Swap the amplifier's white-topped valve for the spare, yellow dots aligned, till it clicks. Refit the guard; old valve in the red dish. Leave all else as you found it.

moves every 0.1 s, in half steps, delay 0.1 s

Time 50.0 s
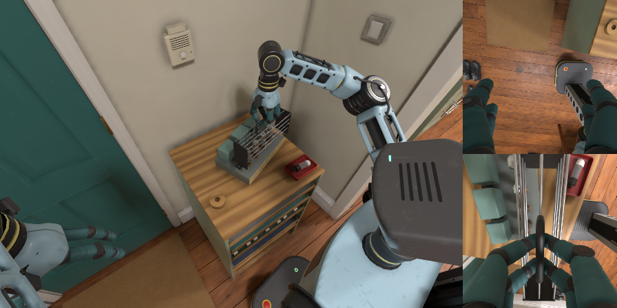C550 R524625397500600498576499435000t518496631i519505631m481504631r481495630e593598381 L434593269500600500575500566112t519566631i519434631m481434631r481566631e485575225

R503552574504488502500
R502568550
R502580528
R504578512502498500500
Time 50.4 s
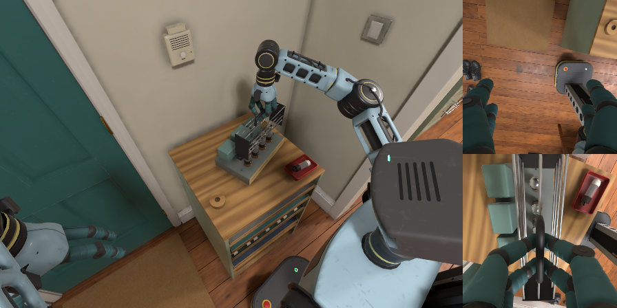C550 R523636407500600499579500439000t518496631i519505631m481504631r481495630e593603384 L434593269500600500575500566112t519566631i519434631m481434631r481566631e485575225

R504568502
R502550500e510516508
R502532498
R502516498
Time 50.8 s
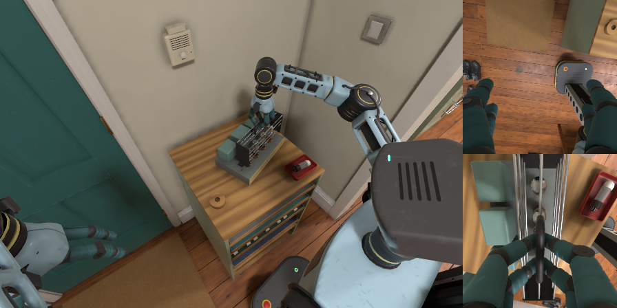C550 R524646408500600500580500439000t518496631i519505631m481504631r481495630e596607386 L434593269500600500575500566112t519566631i519434631m481434631r481566631e485575225

hold
hold
hold
R502498500
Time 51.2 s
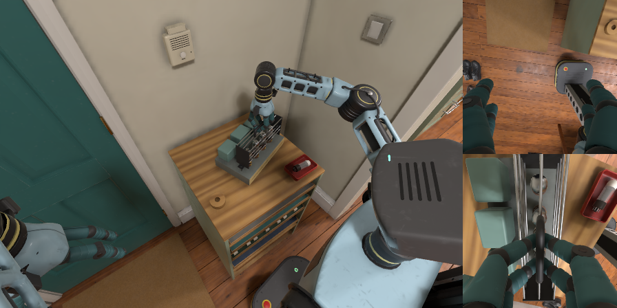C550 R523647408500600500580500439000t518496631i519505631m481504631r481495630e596607387 L434593269500600500575500566112t519566631i519434631m481434631r481566631e485575225

R502500500
R502504498500498500500
R502506498500496500500
R502504498
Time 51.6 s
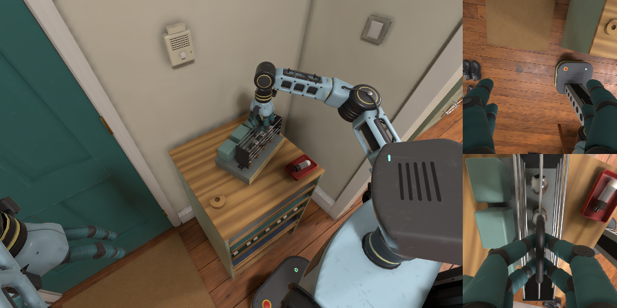C550 R523648408500600500580500440000t518496631i519505631m481504631r481495630e596608387 L434593269500600500575500566112t519566631i519434631m481434631r481566631e485575225

R502502498500498502500
R502500498
hold
hold
